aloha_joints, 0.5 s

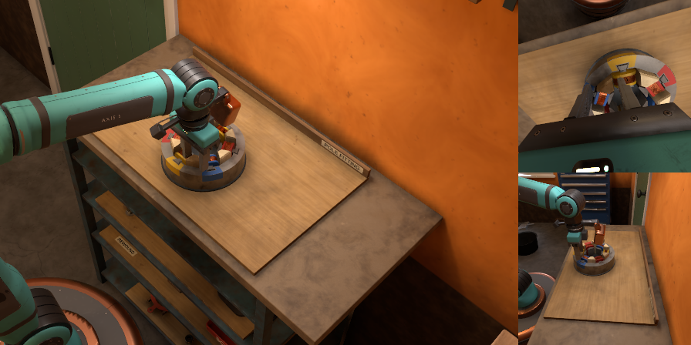R joints -8 -14 115 1 78 -9, 507 64 88, 1 1 -100, -29 96 1, 45. Camera 119 -855 1197, 34 56 -76, 88 -47 5
[-0.139, -0.243, 2.016, 0.009, 1.358, -0.162, 0.41]

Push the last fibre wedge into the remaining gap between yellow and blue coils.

[-0.141, -0.248, 1.942, 0.008, 1.435, -0.159, 0.41]
